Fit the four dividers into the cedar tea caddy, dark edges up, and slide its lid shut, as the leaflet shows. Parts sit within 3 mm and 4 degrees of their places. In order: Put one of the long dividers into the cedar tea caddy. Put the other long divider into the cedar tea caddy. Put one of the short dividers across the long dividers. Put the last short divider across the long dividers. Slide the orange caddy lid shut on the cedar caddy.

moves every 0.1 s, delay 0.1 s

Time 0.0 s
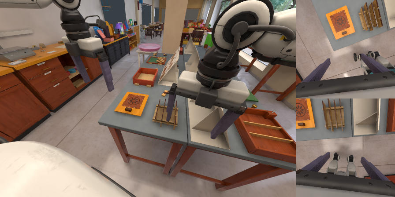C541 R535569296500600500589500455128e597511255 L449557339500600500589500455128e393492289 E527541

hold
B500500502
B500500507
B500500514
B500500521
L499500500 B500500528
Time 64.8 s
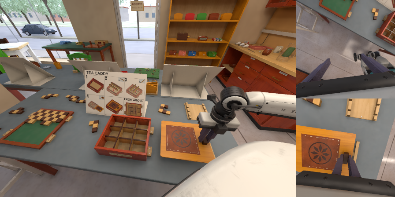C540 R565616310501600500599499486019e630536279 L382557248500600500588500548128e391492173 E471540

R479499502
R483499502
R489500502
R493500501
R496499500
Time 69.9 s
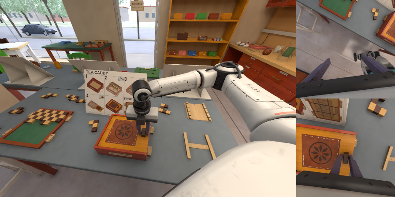C540 R496615319500600500599500487040e570540330 L382556248500600500588500548128e391492174 E471540

R500499500
R500491500
R500481500500500500520
R501472500
R501465500500500500530
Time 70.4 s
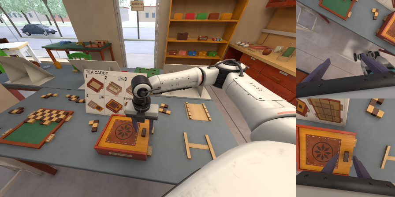C540 R496607319500600501599500487060e570536330 L382556248500600500588500548128e391492174 E471540

R500459500
R500457500500500500540
R500467500500500500538
R500479500
R500490500
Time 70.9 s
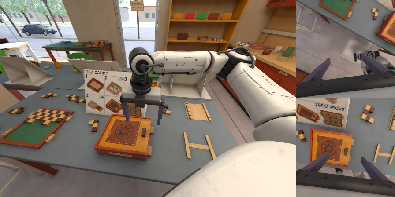C540 R496587319499600501599501487128e570528329 L382556248500600500588500548128e391492174 E471540

hold
hold
hold
hold
hold
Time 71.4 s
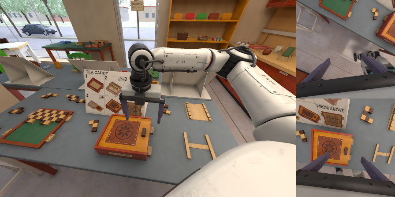C540 R496587319500600501599500487128e570528329 L382556248500600500588500548128e391492174 E471540

hold
hold
hold
hold
hold
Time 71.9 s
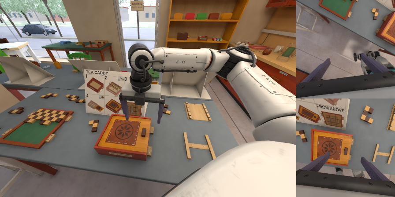C540 R496587319500600501599500487128e570528329 L382556248500600500588500548128e391492174 E471540

done
